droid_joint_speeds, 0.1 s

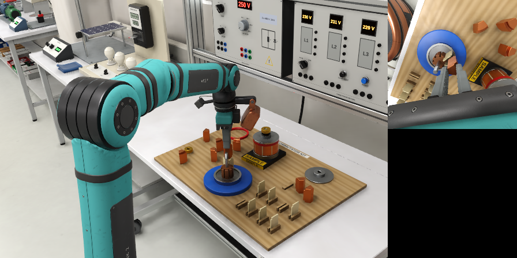R joints -37 5 104 -1 72 73, 563 372 137, -1 -2 -100, 59 81 -2, 17. Camera 30 -612 796, 35 81 -47, 90 -44 -9

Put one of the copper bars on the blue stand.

[0.00, 0.00, 0.04, 0.00, -0.04, 0.00, 1.00]
